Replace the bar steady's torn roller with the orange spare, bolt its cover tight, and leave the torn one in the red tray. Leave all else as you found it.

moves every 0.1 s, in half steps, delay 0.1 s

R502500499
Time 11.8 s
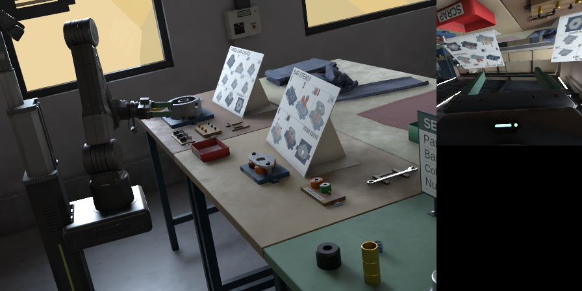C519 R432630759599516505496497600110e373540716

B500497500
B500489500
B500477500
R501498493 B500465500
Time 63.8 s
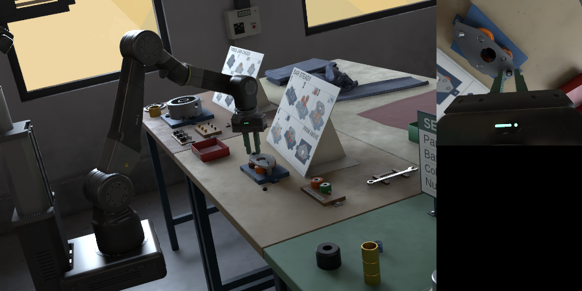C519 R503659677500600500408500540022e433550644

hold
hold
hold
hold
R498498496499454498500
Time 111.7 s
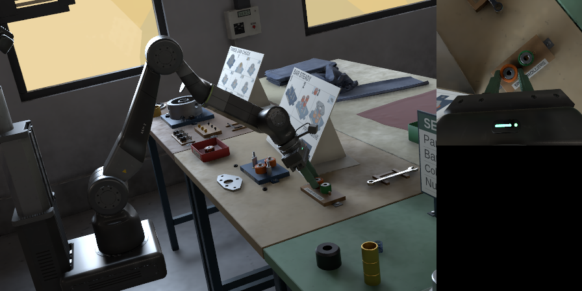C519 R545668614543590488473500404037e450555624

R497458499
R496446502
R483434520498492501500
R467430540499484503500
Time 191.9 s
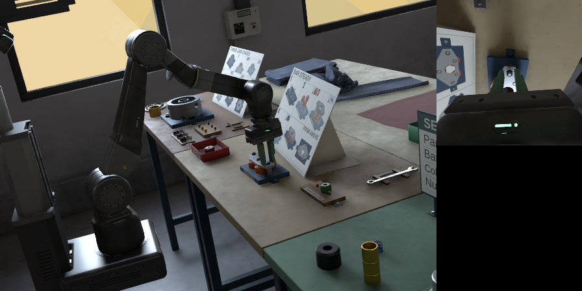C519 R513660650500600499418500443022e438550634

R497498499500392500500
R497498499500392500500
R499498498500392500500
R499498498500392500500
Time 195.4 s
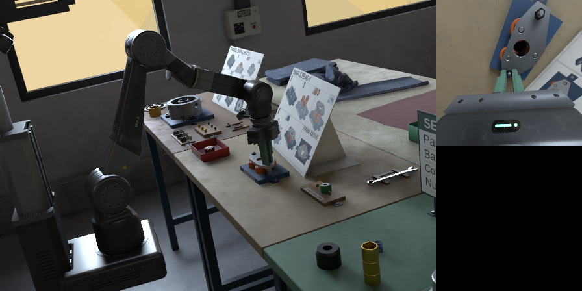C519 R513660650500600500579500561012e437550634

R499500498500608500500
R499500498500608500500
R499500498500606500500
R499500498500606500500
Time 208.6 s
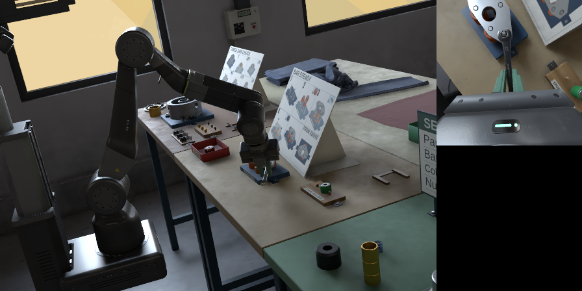C519 R509660629512590542597499476012e432545615

R465498514502542504500
R466498518502542504500
R467498520503540501500
R468498521503540501500
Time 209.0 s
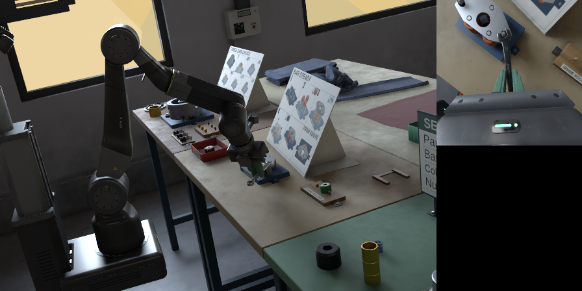C519 R503660631524590536584499446013e420541617

R469498523503542501500
R471498527504542503500
R474498527504542503500
R475498529503542501500
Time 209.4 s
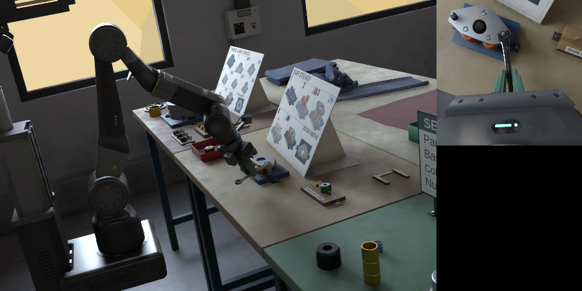C519 R498660635534590528565499424013e413539619

R476498531503542501500
R478498532503542501500
R479498534503542501500
R483498536503542501500
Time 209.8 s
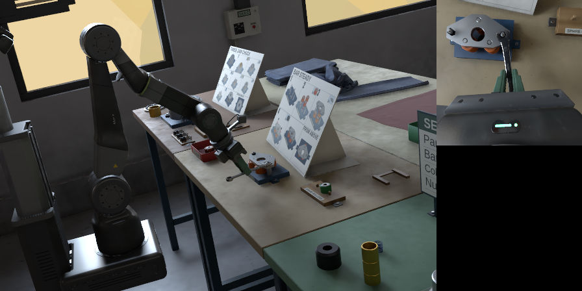C519 R495660639541590516541498409013e409539621

R484498538503542501500
R487498541504542500500
R489498540504542500500
R494498540504542500500
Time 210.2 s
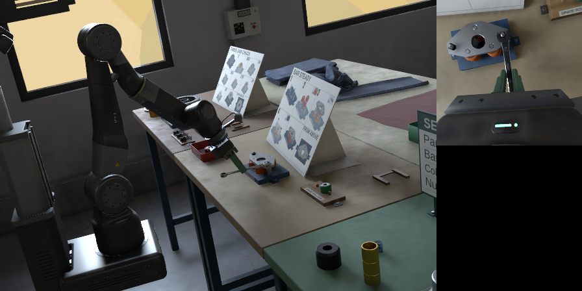C519 R493660644544590505517498401013e409539623

R495498541504542500500
R496498540506536499500
R498498535506528499500
R501498527
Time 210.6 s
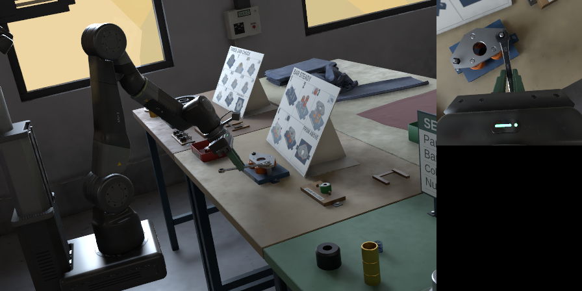C519 R492660650544590493489497401014e411540628

R500498521506508499500
hold
hold
R498498513505494502500
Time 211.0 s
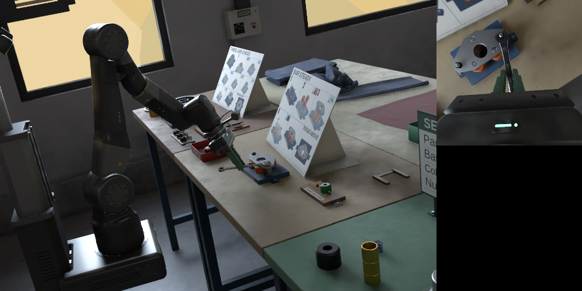C519 R492660651544589490483498402014e412540629

R498498505505484502500
R499498498504480500500
R496498493502482499500
R492498493500488500500
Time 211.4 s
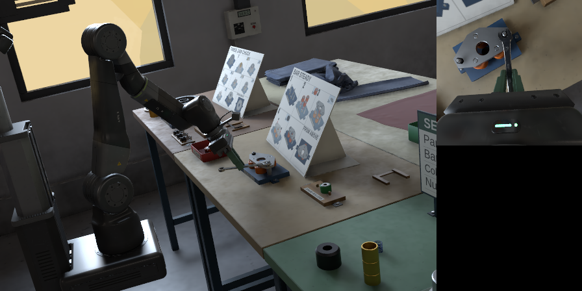C519 R492660651544590496492499400012e411540627

R488498495
R485498497
R482498496500498500500
R482498496
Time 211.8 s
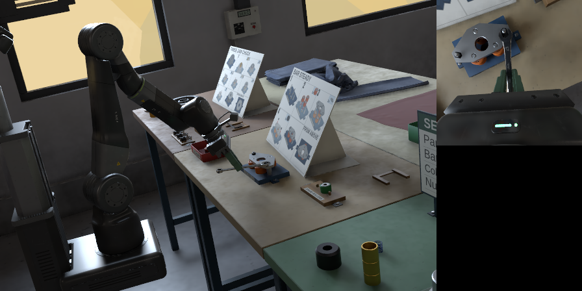C519 R490660649544590498497499400012e408539626

R485498497
hold
hold
R499500498
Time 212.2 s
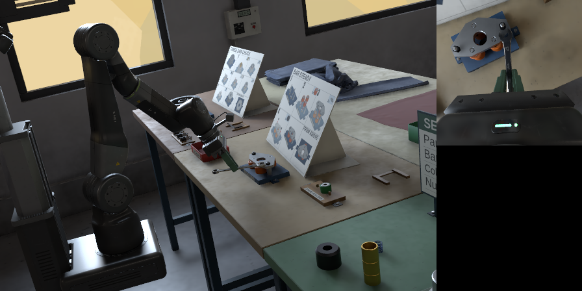C519 R487660649544590499498499400012e406539624

hold
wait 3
R501500497
hold
hold
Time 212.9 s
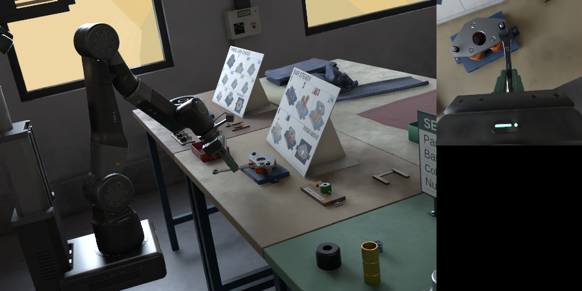C519 R487660648544590499498499400012e406539624

hold
R499486498
R500472500500496500500
R503468505499474503500
R507472510497452508500
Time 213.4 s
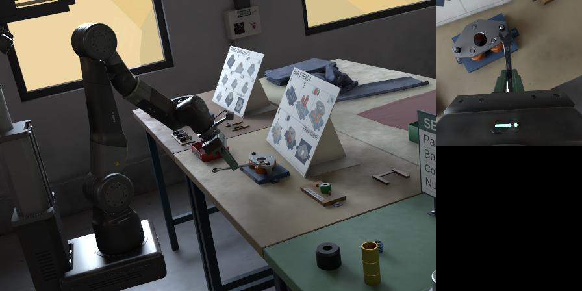C519 R487656648543590500501499400012e403538622

R510480511497440508500
R511490512499434507500
R511496512502432504500
R509500513502430499500
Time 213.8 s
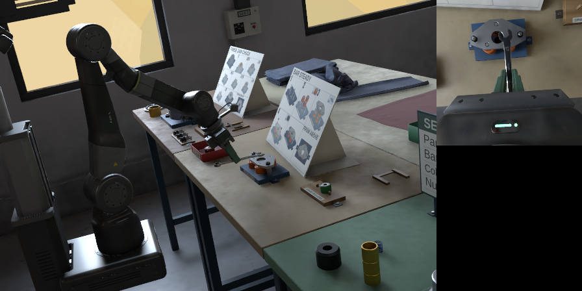C519 R489653651536592515539500408012e402538620

R509508513504430495500
R509518513505432493500
R507526510505448493500
R503530505503474496500
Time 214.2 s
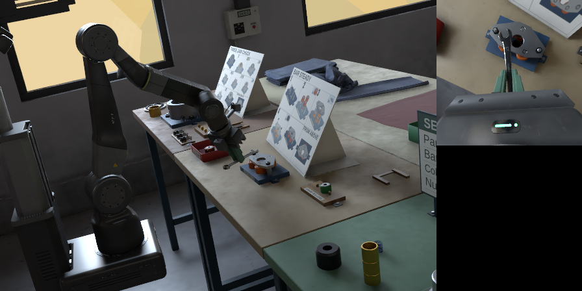C519 R491655653526591533579500439012e409539621

R500524500
hold
hold
R497498499
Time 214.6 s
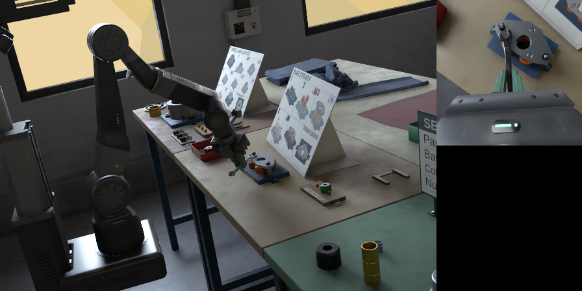C519 R492660654523590537585500448012e414540622

hold
hold
R500500504
R501500511
R503498514
